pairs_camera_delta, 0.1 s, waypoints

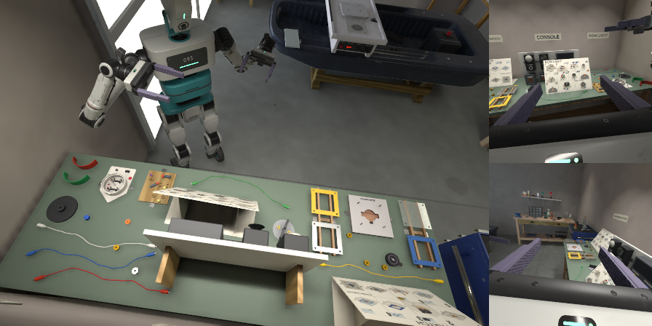R -273 -294 928, 96 28 -3, -26 83 -49, 128. L 48 -445 1211, -33 83 -46, -93 -36 3, 128. Base. Camera 1112, 6 -53 -85

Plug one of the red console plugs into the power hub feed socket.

R: position x=+0 y=+0 z=+0 | L: position x=+0 y=+0 z=+0 | base forward=+4 left=+0 turn_left=+0.0
